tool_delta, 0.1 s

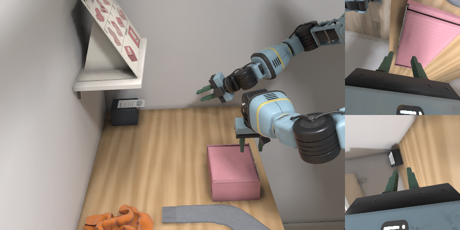R 83 798 1801, -81 46 36, 48 88 -6, 24. L 219 795 1362, 0 94 34, -100 0 -1, 48. Base. Camera 1716, -2 44 90, 100 5 0

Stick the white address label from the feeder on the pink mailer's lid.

R550496510519507505500 L500500500500500500501 B500500500
